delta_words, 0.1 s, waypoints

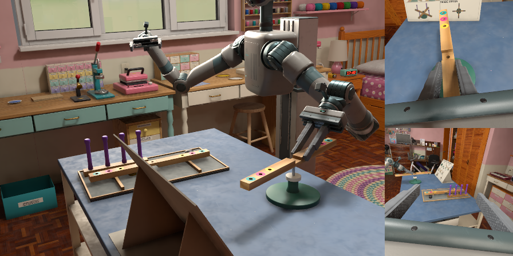R -239 176 1972, 10 10 -99, -99 5 -9, 128. L 301 422 1073, -60 57 -56, -68 0 73, 29. Base. Camera 548, -1 29 96, 100 4 0

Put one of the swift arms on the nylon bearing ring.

R right 0 tipaway 0 L left 1 down 11 tipaway 0 close 29 B500500500
